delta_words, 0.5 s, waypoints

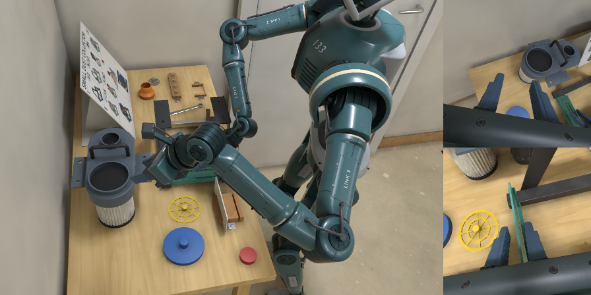R -15 990 880, -68 72 -12, -17 0 98, 23. L -129 687 585, -65 71 26, 37 0 93, 40. Base. Camera 1084, 5 72 70, 100 -6 0

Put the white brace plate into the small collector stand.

R right 10 up 42 near 12 tipnear 3 ccw 2 tipleft 1 open 5
